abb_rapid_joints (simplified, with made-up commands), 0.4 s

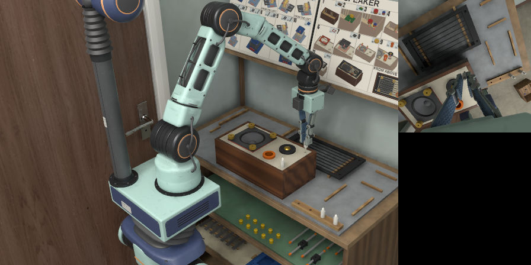R joints -3 29 -18 102 11 51 -10, 512 -90 177, 0 0 -100, -17 -99 0, 12. Torso joints 379. Base. Camera -675 -999 1090, 54 67 -51, 75 -65 -7
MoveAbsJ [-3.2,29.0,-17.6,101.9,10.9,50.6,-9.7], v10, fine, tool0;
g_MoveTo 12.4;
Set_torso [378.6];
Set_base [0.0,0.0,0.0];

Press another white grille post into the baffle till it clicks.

MoveAbsJ [-2.9,29.7,-17.3,102.4,11.3,49.3,-9.9], v20, fine, tool0;
g_MoveTo 0.3;
Set_base [0.0,0.2,0.0];
